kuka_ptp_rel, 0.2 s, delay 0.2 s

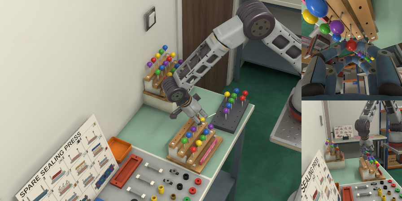R joints -41 40 97 -10 73 80, 638 277 161, -25 -44 -86, 83 -55 3, 20, tips 19 -18 146, 18 18 146, -18 6 146, -18 -5 146. Torso joints 463. Base. Camera 158 1352 1350, 41 -61 -68, -86 -51 -7

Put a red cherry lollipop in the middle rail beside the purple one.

PTP_REL {A1 0.01, A2 0.29, A3 -0.08, A4 -0.02, A5 -0.21, A6 0.03}
GRIP(5.3)
